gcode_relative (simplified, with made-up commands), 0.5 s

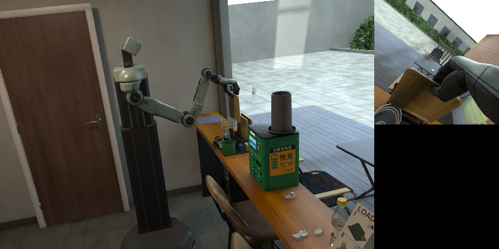R -3 697 374, 0 29 -96, 0 96 29, 2, tips 20 45 148, 30 65 150, 8 66 150, -13 51 67. Base. Camera 2054 9 881, -94 15 -31, 19 98 -11

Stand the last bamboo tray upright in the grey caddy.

G91 G1 X0.5 Y13.5 Z-15.3 A1.1 B1.0 C-0.5 S0.0
